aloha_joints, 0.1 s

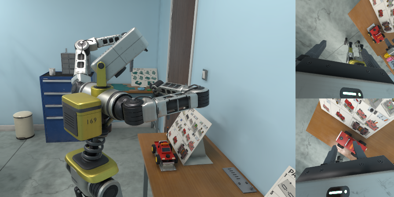R joints 100 28 -94 114 -104 82 -103, 437 -46 276, 37 6 -93, 18 -98 1, 50. L joints -23 140 40 79 134 -102 22, 421 313 518, 0 0 -100, 0 -100 0, 110. Torso joints 464. Base. Camera -478 -829 721, 67 69 -27, 72 -69 4
[-0.403, 2.449, 0.700, 1.373, 2.340, -1.789, 0.379, 1.00, 1.738, 0.485, -1.642, 1.991, -1.809, 1.435, -1.791, 0.45, 0.464, 0.000, 0.000, 0.000]

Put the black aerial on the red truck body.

[-0.403, 2.449, 0.700, 1.373, 2.340, -1.789, 0.379, 1.00, 1.733, 0.487, -1.647, 2.010, -1.818, 1.435, -1.773, 0.45, 0.464, 0.000, 0.000, 0.000]
